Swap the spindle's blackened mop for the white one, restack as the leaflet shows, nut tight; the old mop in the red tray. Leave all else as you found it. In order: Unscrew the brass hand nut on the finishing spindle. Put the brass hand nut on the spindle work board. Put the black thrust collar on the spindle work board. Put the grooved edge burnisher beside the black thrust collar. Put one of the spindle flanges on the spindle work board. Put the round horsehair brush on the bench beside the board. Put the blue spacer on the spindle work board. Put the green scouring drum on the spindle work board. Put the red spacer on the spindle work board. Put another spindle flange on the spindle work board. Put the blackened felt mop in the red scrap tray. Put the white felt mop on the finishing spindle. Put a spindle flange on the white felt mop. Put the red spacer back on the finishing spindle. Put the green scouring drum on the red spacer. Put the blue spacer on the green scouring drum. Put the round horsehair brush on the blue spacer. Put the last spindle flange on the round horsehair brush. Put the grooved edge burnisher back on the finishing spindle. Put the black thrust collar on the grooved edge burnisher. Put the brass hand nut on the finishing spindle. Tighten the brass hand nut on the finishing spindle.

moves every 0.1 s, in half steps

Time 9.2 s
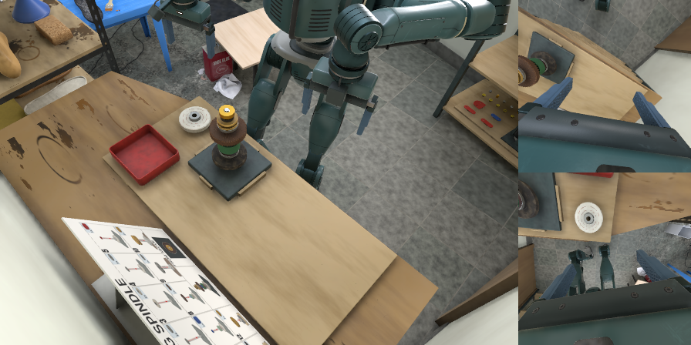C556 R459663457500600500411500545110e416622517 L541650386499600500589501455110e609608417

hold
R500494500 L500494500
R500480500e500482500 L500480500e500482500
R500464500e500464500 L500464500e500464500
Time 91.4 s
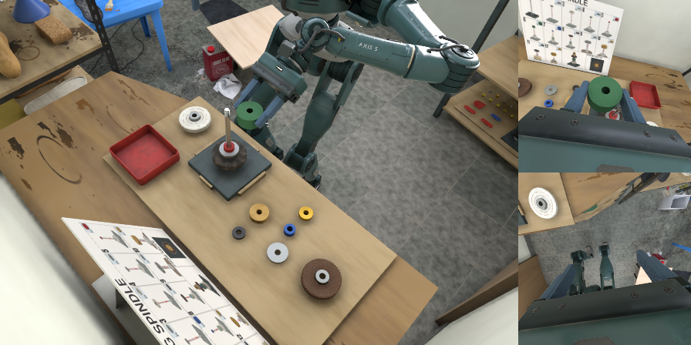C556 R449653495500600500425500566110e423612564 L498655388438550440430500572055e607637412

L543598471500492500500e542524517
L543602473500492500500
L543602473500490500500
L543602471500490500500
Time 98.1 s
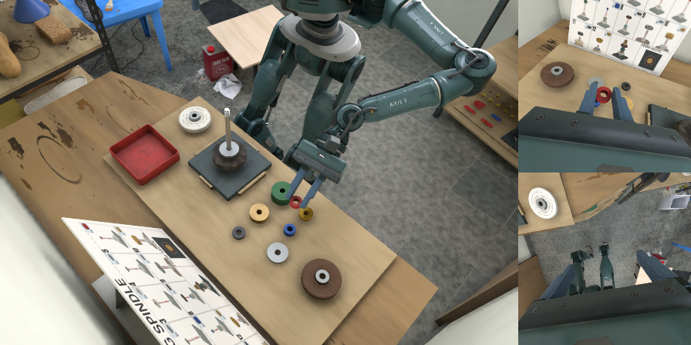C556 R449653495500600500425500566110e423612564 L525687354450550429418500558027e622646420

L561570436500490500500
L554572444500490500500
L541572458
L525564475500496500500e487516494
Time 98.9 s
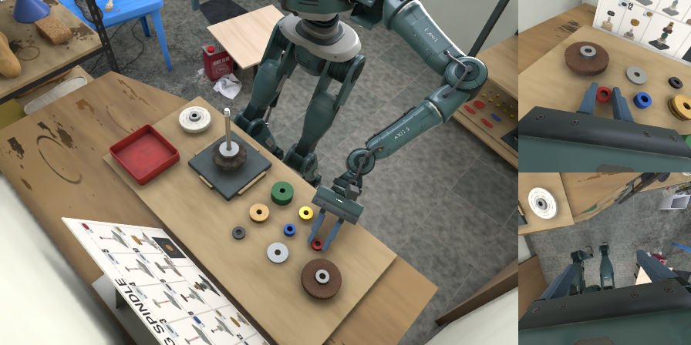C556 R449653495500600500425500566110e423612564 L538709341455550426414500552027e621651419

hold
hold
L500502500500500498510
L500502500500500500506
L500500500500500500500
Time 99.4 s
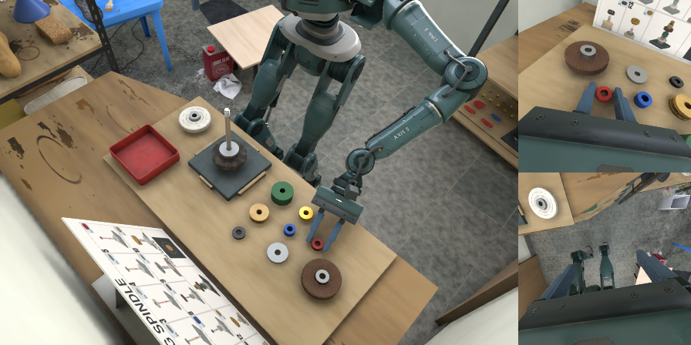C556 R449653495500600500425500566110e423612564 L538709341455550426414500552037e621651419

L500498498
L500490502500500500539
L498474514
L493458531500502500500
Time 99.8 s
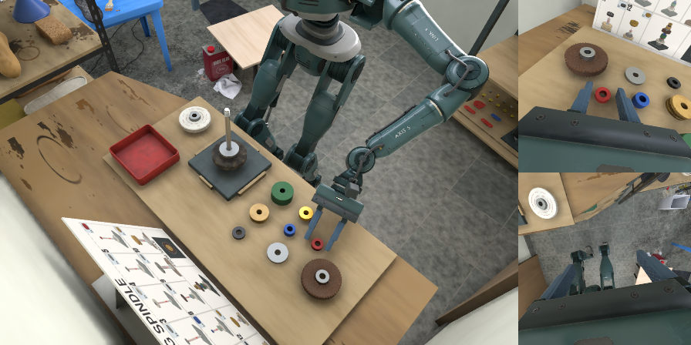C556 R449653495500600500425500566110e423612564 L538707342455550426414500552047e622650420

L472456557500506500500
L453462577500510500500
L442468588500512500500
L440472592500512500500
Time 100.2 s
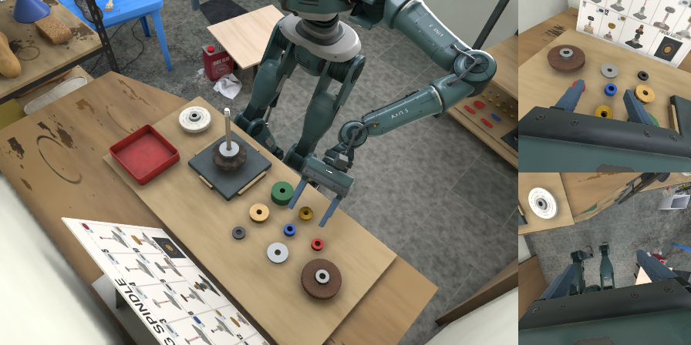C556 R449653495500600500425500566110e423612564 L531699355452550428417500556072e624648421

L437474594500512500500
L438474592500512500500
L438474592500512500500
L438476592500510500500
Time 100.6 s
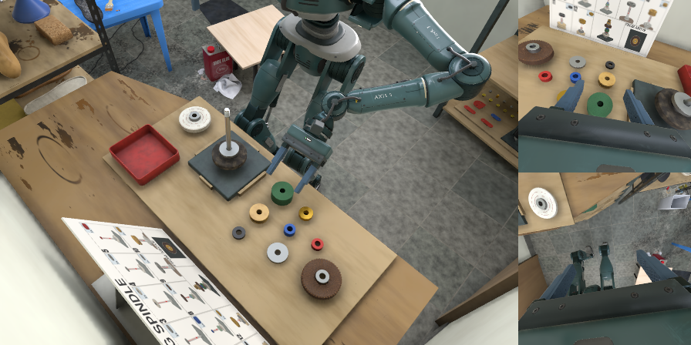C556 R449653495500600500425500566110e423612564 L518694374446550433422500563072e620649419

L432480591500512502500e450506476
L428484589500512502500e436512475
L424492584500512500500e428518474
L424500570502510500500
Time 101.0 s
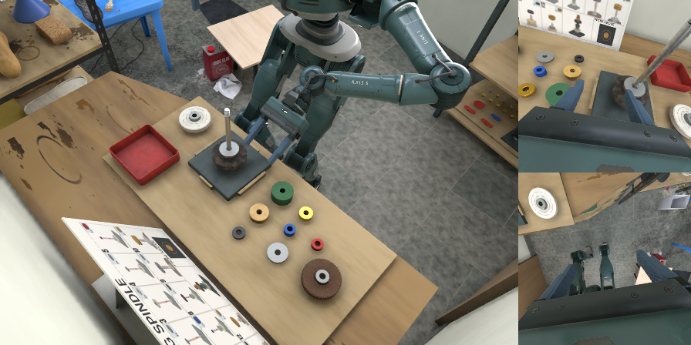C556 R449653495500600500425500566110e423612564 L501690396439550438428500570072e608652413

L425506538500508500500
L430512510
L443514488500502500500
L460512480
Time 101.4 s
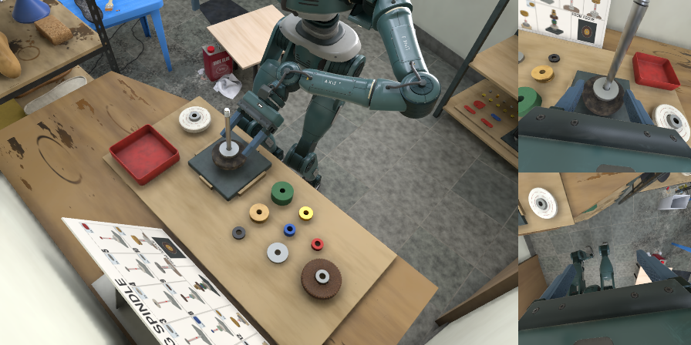C556 R449653495500600500425500566110e423612564 L487692399437550440431500572072e593656411

L481506488
L494502497
hold
hold
L502500500500500500468
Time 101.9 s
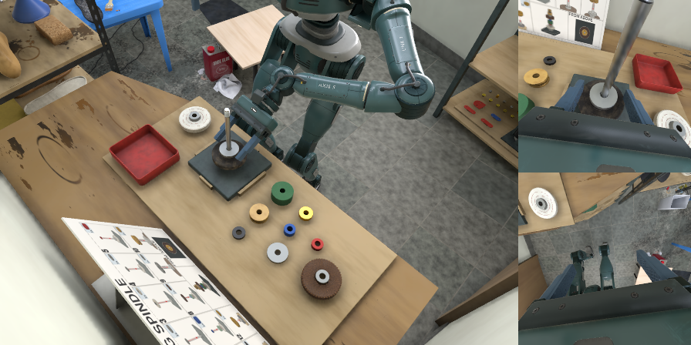C556 R449653495500600500425500566110e423612564 L484692398437550440431500572072e591656410

hold
hold
hold
hold
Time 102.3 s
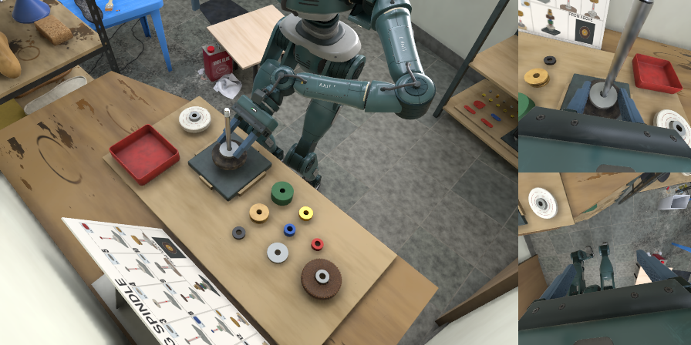C556 R449653495500600500425500566110e423612564 L484692398437550440431500573049e591656410

hold
L500490500
L498464500
L498434500
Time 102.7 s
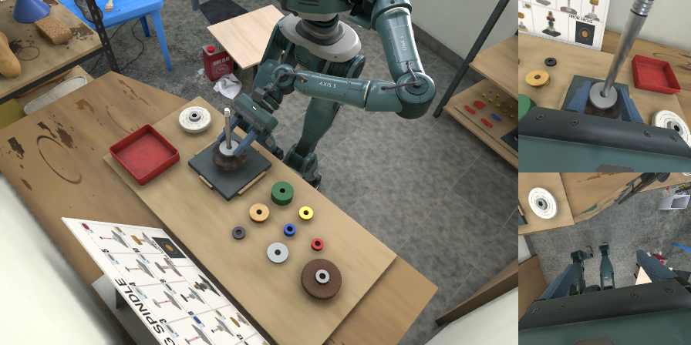C556 R449653495500600500425500566110e423612564 L484691398437550440431500573049e591655410

L500408500
L500392500
L500386500
L500386500
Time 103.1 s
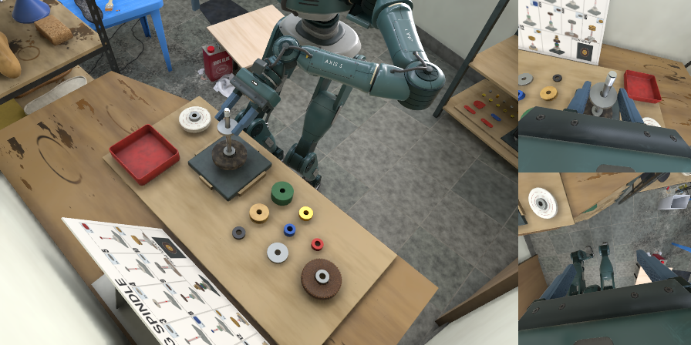C556 R449653495500600500425500566110e423612564 L484668398437550440431500573049e591645409

L500392498
L505408492e502452500
L520440480
L542476464
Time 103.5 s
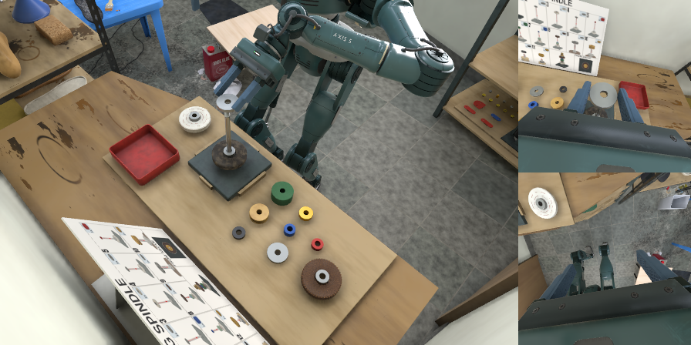C556 R449653495500600500425500566110e423612564 L486649396437550441431500573049e592636409

L562506444500498500500
L576530434500496500500
L578548434500492500500
L575560436500488500500
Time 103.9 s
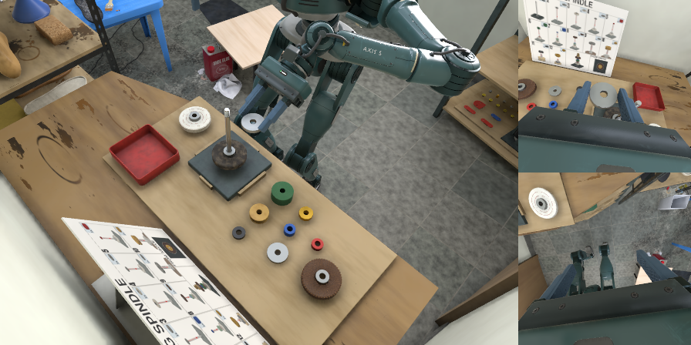C556 R449653495500600500425500566110e423612564 L501654384439550439429500571049e609639413

L573566436500488500500
L573564438500488500500
L573564438500488500500
L573564438500488500500
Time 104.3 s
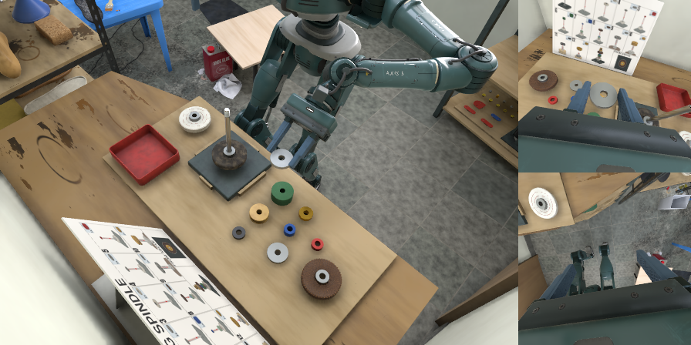C556 R449653495500600500425500566110e423612564 L517668370445550434423500564049e622643419

L573566438500488500500
L573566436500488500500
L573564438500488500500
L573564438500488498500
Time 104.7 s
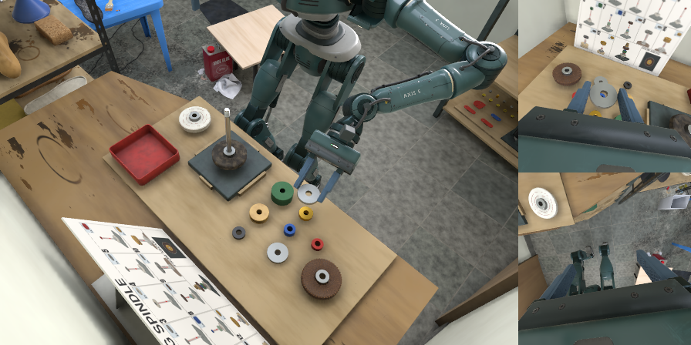C556 R449653495500600500425500566110e423612564 L530680358450550430418499558049e629644424

L573564438500488500500
L573564438498488500500
L575566438498488500500
L566566445500490500500
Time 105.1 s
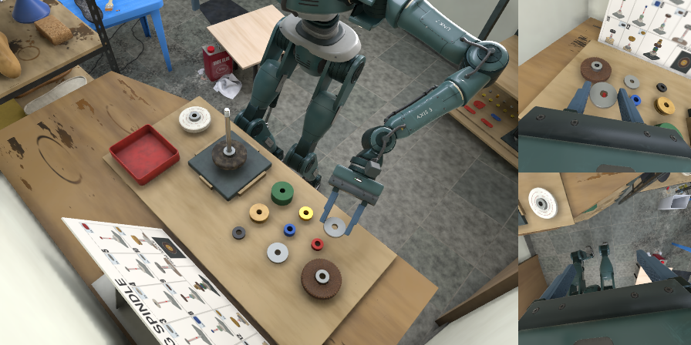C556 R449653495500600500425500566110e423612564 L546694345456550425414500551049e631645426

L549568459502492500500
L529562475
L513546489500498498500e489506493
L504526498
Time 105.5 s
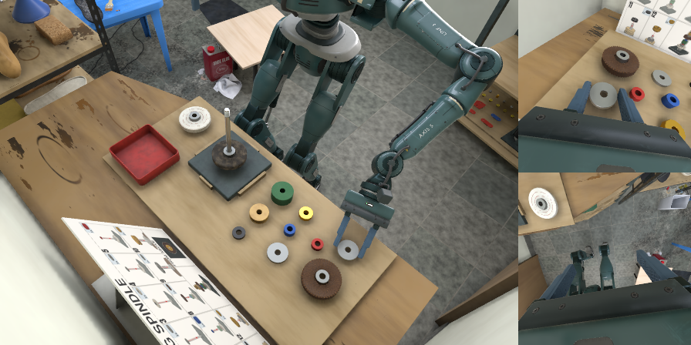C556 R449653495500600500425500566110e423612564 L555709337460550424412500547049e629648424

L500508500
hold
hold
L500502500500500500510
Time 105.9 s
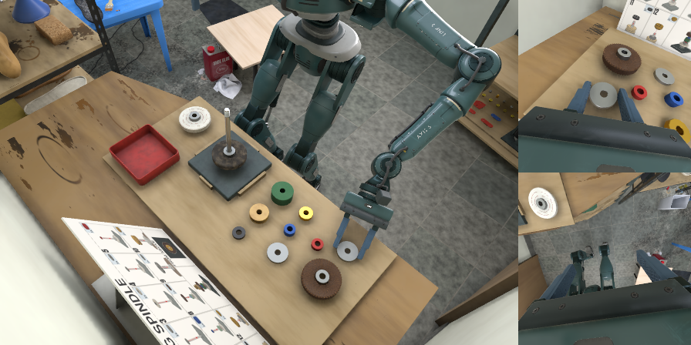C556 R449653495500600500425500566110e423612564 L556709337460550423411500546049e628648424

L500502500500500500506
hold
hold
L500492504500500500517
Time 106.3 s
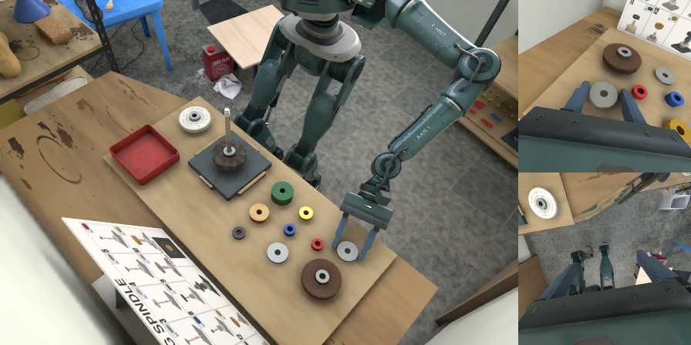C556 R449653495500600500425500566110e423612564 L556710337460550423411500546055e628648424

L499474512
L491462525500502500497
L469462545500506500500
L447468561500508500500
